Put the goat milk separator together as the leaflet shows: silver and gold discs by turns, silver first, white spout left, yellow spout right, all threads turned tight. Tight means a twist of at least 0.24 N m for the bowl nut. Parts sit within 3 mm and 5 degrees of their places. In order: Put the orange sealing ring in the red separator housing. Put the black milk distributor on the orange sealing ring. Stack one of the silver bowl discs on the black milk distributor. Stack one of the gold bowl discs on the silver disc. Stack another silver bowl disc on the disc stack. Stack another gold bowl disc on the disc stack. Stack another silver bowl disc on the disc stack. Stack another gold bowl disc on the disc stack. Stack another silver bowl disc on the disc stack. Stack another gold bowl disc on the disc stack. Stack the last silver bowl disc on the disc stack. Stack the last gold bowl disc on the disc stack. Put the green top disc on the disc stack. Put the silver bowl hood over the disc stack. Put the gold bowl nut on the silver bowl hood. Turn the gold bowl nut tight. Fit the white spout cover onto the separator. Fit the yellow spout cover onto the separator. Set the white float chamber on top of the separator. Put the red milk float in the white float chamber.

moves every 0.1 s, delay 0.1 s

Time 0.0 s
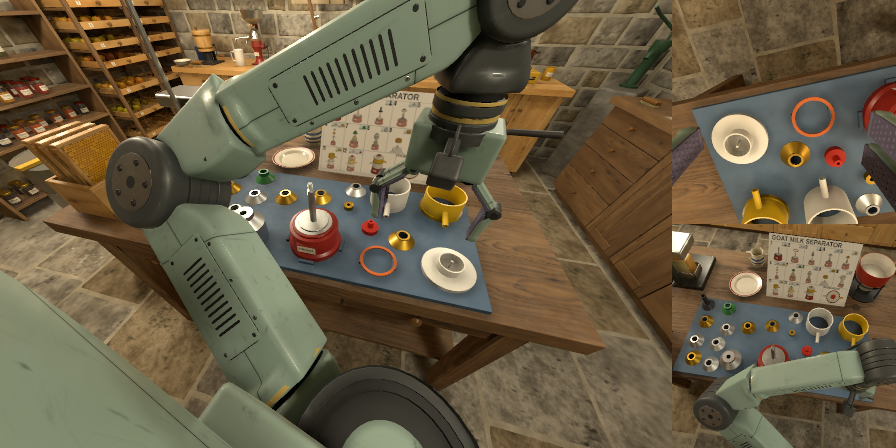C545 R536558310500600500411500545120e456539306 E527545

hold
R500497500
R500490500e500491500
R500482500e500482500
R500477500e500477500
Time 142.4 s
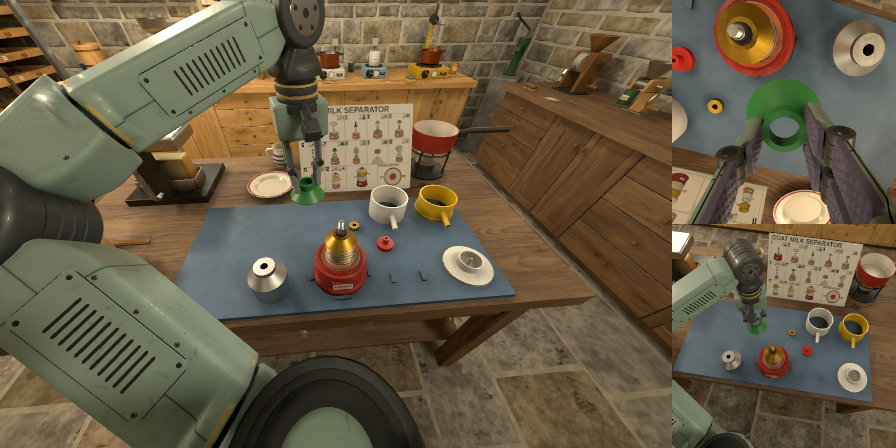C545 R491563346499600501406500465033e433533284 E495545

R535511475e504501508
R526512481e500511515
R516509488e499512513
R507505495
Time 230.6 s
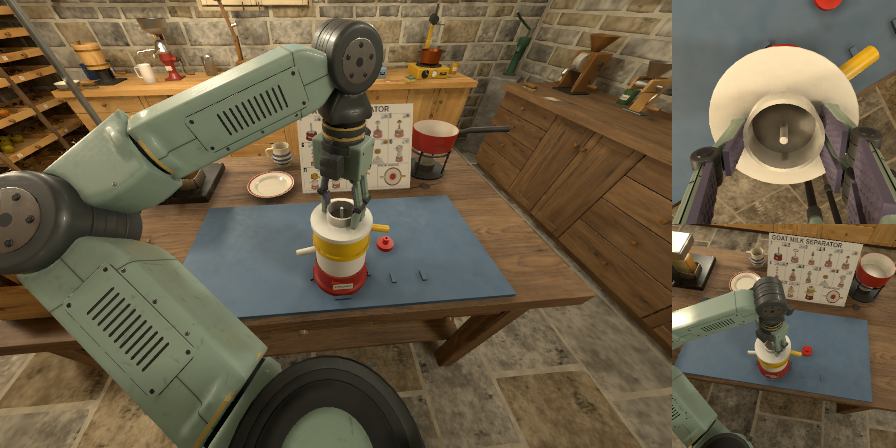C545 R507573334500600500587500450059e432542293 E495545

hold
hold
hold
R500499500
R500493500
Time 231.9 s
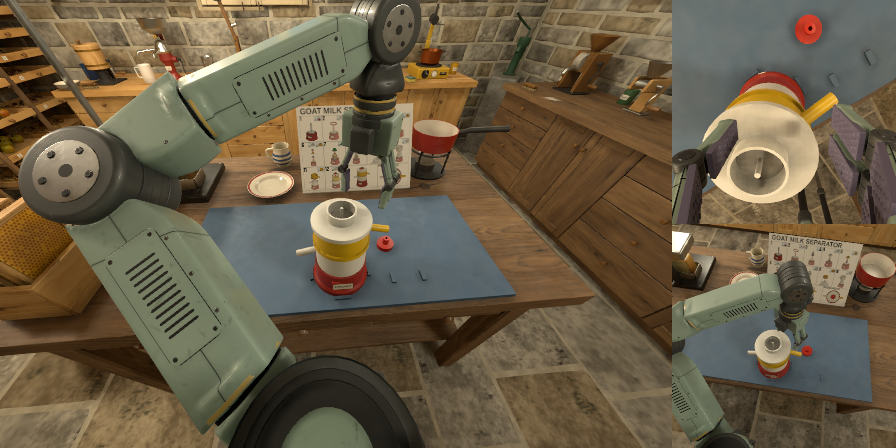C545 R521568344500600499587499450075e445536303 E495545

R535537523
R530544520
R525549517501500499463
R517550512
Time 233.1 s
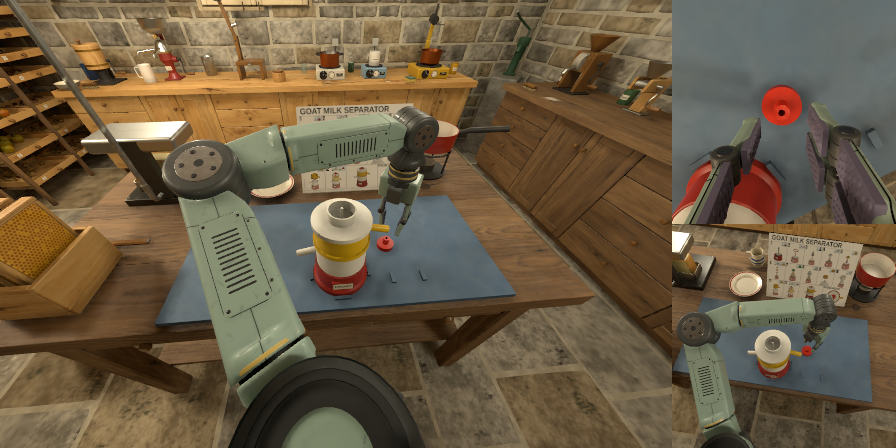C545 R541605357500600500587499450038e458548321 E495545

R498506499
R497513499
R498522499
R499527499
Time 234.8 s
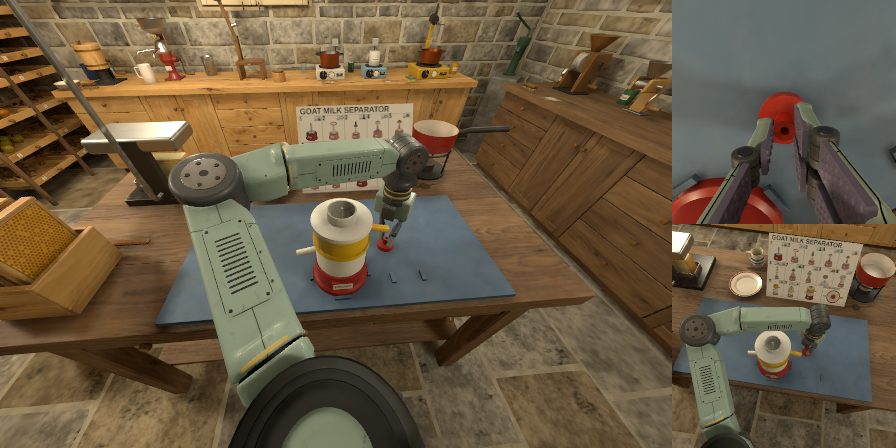C545 R540617357500600500587499450016e456553322 E495545

hold
hold
hold
hold
R500494500
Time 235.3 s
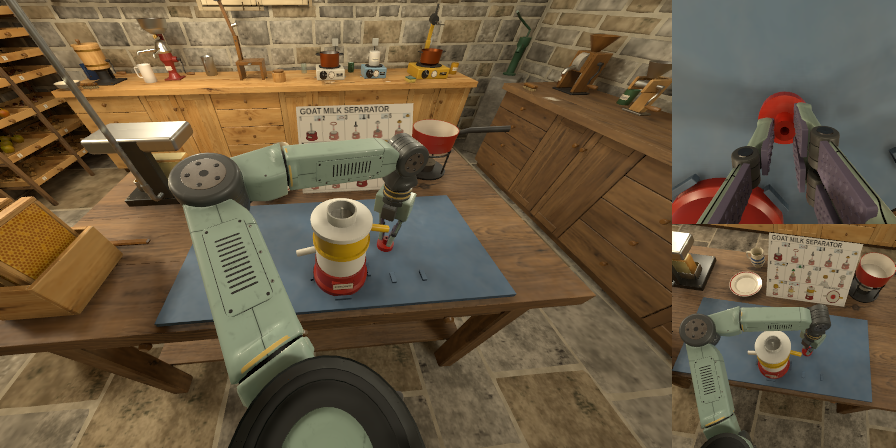C545 R540617357500600500587499450015e456553322 E495545

R500487500
R500477500e501492498
R499471499e501490497
R497461498e502484495
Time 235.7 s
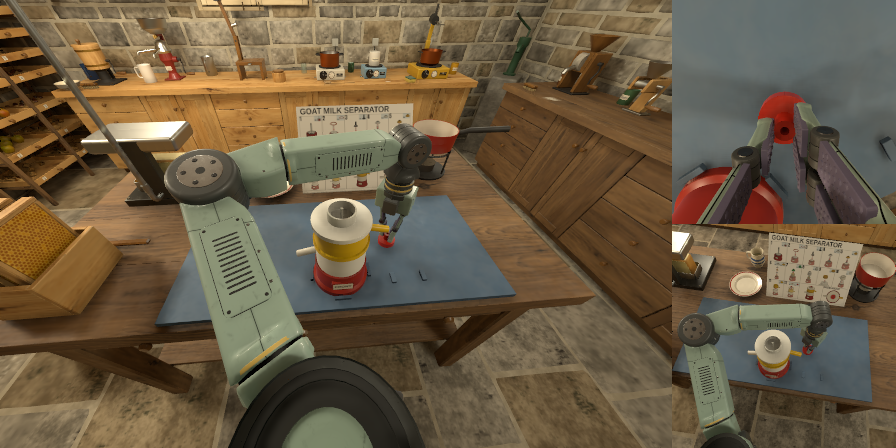C545 R540611356501600500587499450015e456552321 E495545

R495453497e500480492
R492449495
R488450493
R485452491
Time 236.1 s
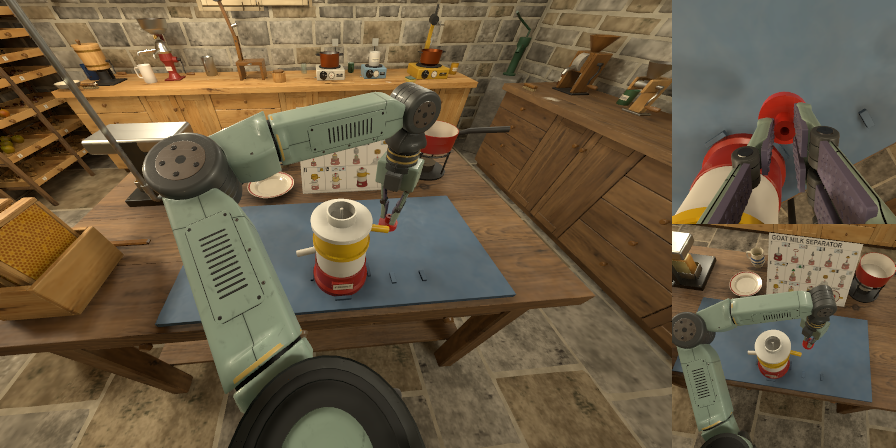C545 R537592355501600500587499450015e456544318 E495545

R483452489
R482452488
R482453487
R480453487
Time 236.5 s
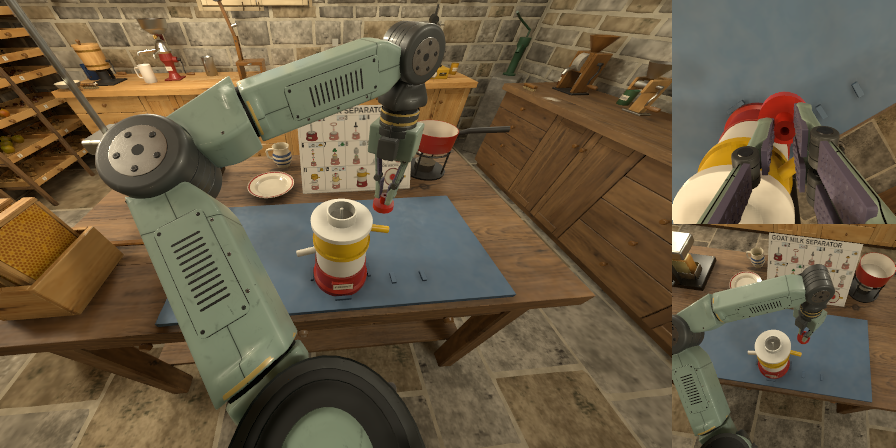C545 R530572350501600500587499450015e453536311 E495545

R477456485
R471465481
R465477476
R463494475
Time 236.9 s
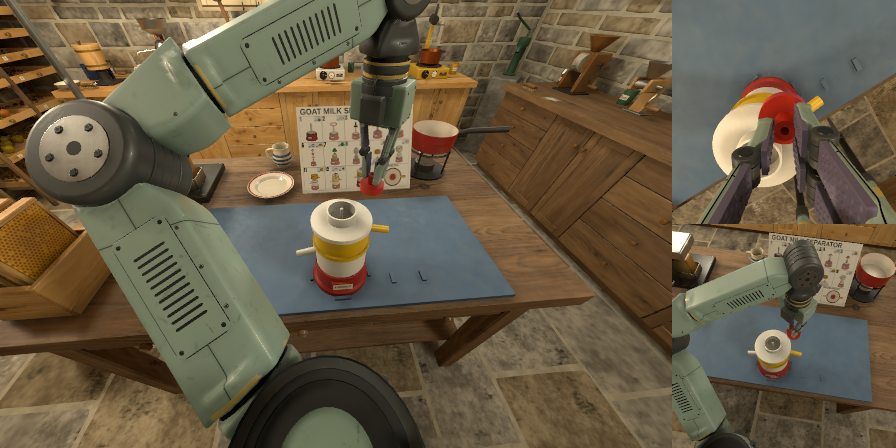C545 R520556343501600500587499450015e449530303 E495545

R466507477
R475512483499500501500
R484510490
R493506495
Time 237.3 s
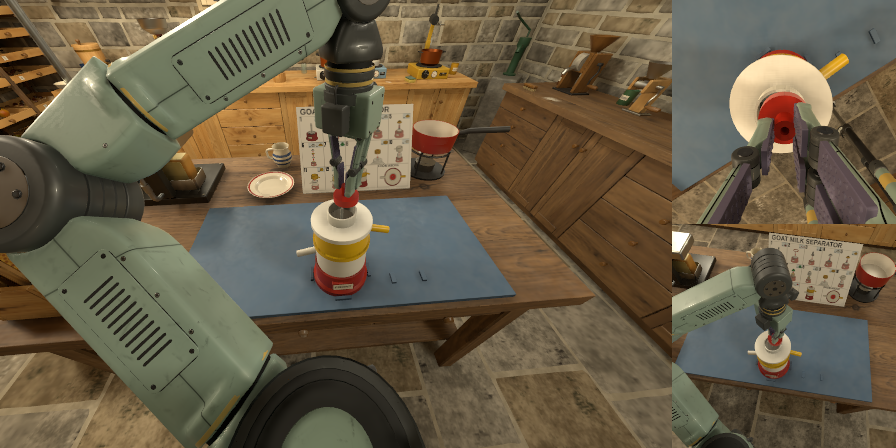C545 R508557335501600500587500450015e438534293 E495545

hold
hold
hold
R500505501
R500510501
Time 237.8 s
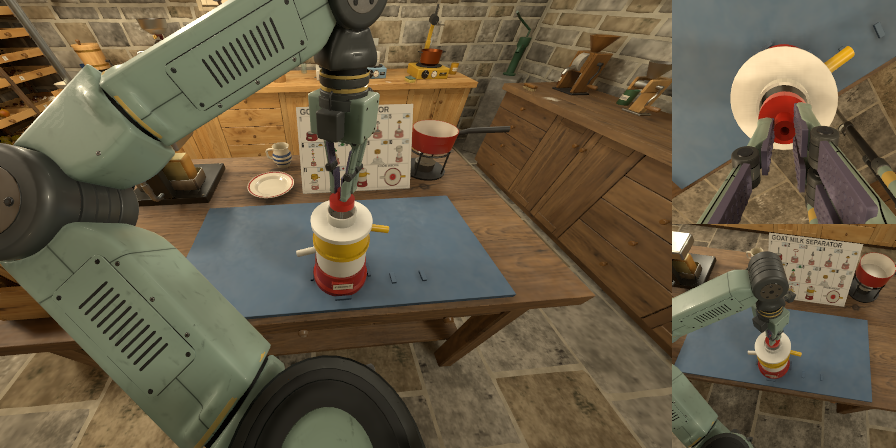C545 R507558334500600500587500450015e436535292 E495545

R500513500
R500513500
R500512500
R500512500
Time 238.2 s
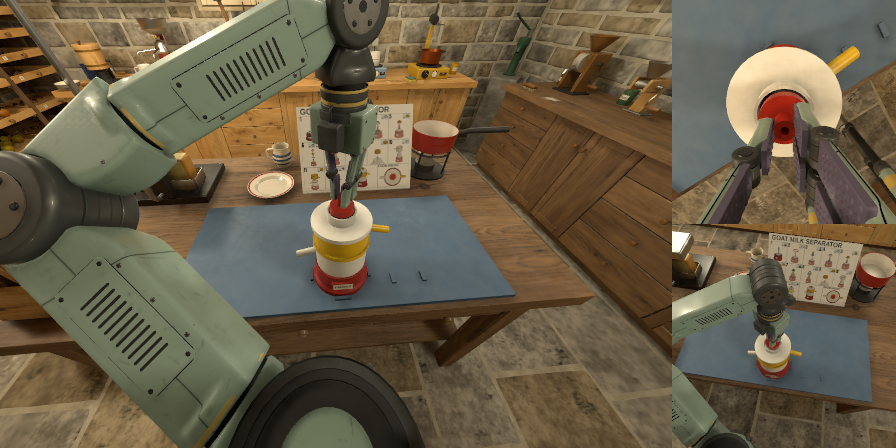C545 R507563334500600500587500450015e435537292 E495545

R500510500
R500508500
hold
R500502500
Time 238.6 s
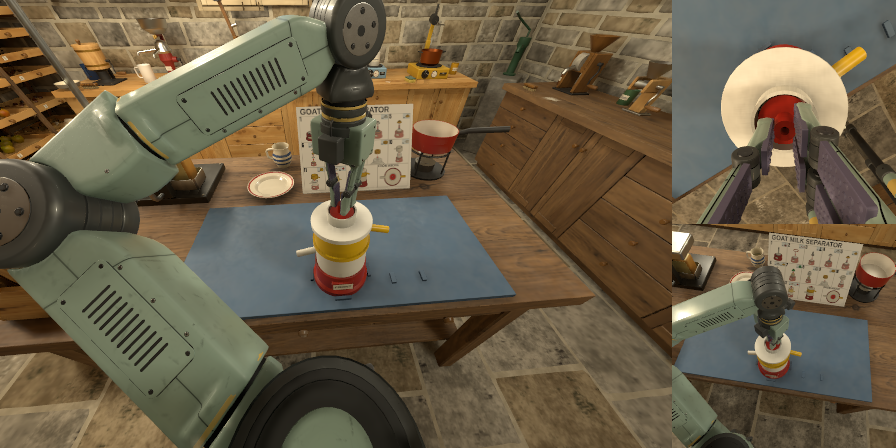C545 R507567334500600500587500450015e434539292 E495545

hold
hold
R500500500500500500512
hold
hold
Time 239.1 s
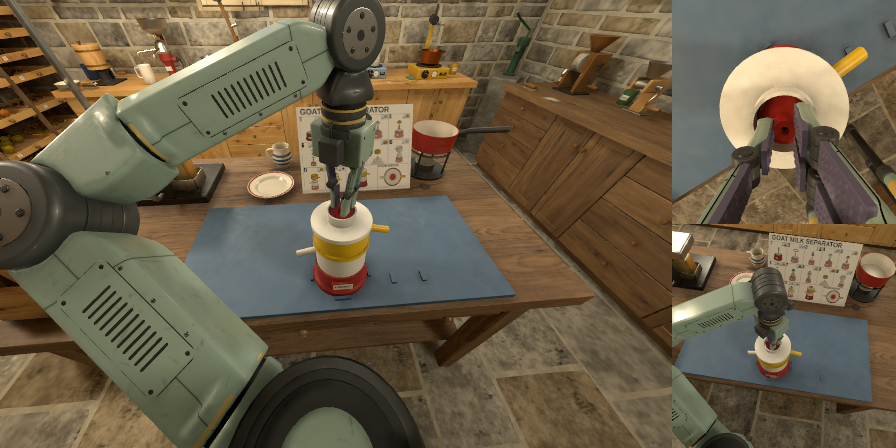C545 R507567334500600500587500450017e434539292 E495545

hold
hold
hold
R500497500
R500492500
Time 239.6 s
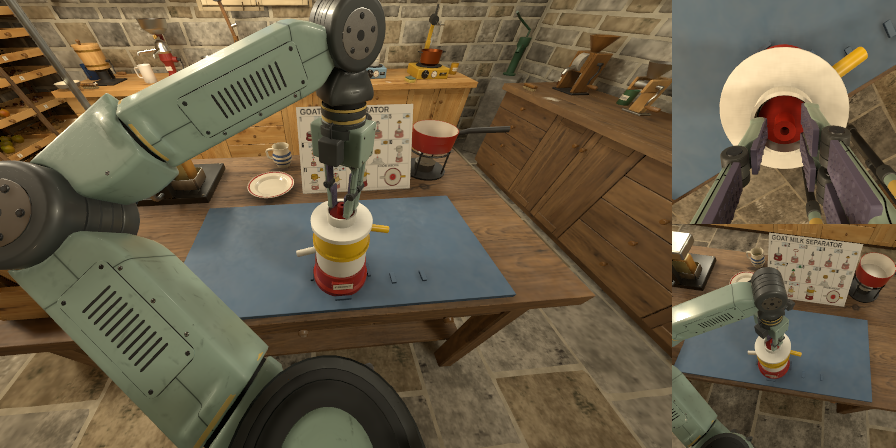C545 R507567334500600500587500450027e434539292 E495545

R502486506
R507482516e514492513
R513483528499500500540
R519488538500500500540
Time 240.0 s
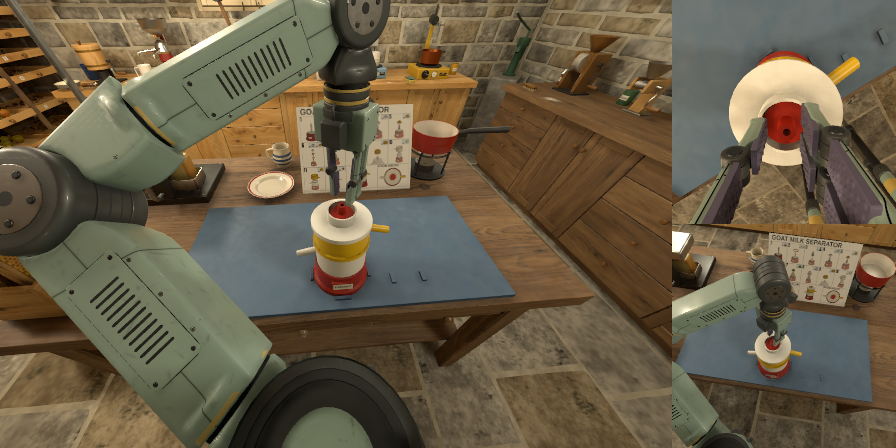C545 R508561339500600500587499450028e436537294 E495545

R521493543500500500540
R522494545501500500540
R520494544501500500537
R519495541
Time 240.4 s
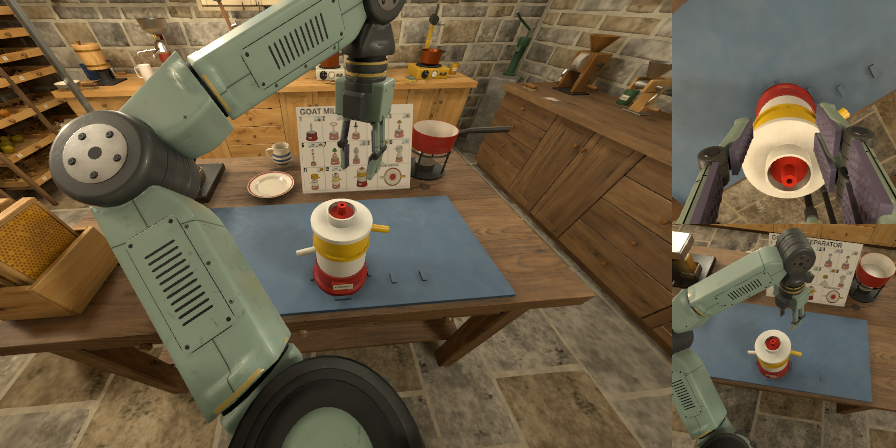C545 R517558356500600498587499450056e449533305 E495545

R515496532
R510498522
R506498512
R502500505
